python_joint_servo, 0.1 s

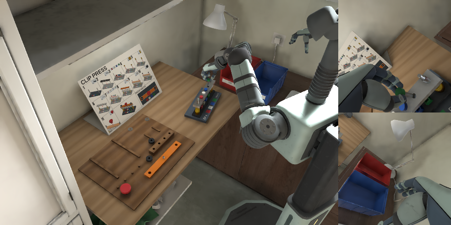R joints 171 67 44 117 79 -12 -45, 427 -350 317, 0 0 -100, 100 0 0, 81, tips 13 -10 103, 18 89 104, 3 90 105, -11 90 102. L joints 118 -15 43 63 67 -14 19, 607 40 148, -2 1 -100, -82 -58 1, 10, tips 11 -27 104, 20 -49 105, 5 -50 106, -8 -36 46. Torso joints 753. Base. Camera -394 822 1091, 64 -35 -69, -48 -88 0
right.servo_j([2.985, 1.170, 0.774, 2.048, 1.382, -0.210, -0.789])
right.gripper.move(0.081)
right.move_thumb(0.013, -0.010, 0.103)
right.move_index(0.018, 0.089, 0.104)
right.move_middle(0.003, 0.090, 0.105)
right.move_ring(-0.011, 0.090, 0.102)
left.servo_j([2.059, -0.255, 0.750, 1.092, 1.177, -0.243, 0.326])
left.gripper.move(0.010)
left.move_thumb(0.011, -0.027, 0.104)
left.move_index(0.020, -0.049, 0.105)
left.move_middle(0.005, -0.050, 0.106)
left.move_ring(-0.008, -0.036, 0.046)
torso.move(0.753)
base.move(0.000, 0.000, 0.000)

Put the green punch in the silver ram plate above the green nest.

right.servo_j([2.986, 1.169, 0.774, 2.049, 1.383, -0.211, -0.787])
left.servo_j([2.041, -0.276, 0.731, 1.050, 1.181, -0.271, 0.300])
left.gripper.move(0.000)
left.move_thumb(0.012, -0.042, 0.100)
left.move_index(0.018, -0.043, 0.103)
left.move_middle(0.005, -0.041, 0.102)
